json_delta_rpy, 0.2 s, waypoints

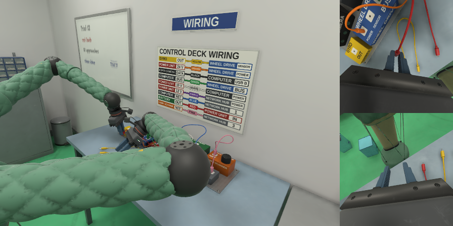R 584 -48 113, -74 17 -65, 23 97 -1, 36. L 690 153 102, 22 -1 -98, -82 -54 -18, 11. Base. Camera 299 -764 587, 59 73 -34, 78 -62 4

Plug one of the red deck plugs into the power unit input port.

{"right": {"position": {"x": 13.7, "y": 46.9, "z": -15.5}, "rotation": {"roll": 0.0, "pitch": 0.1, "yaw": -0.5}}, "left": {"position": {"x": 9.9, "y": 30.0, "z": 2.5}, "rotation": {"roll": -14.5, "pitch": -6.3, "yaw": 3.1}, "grip": 0.00}, "base": {"forward": 0.1, "left": 0.2, "turn_left": 0.0}}
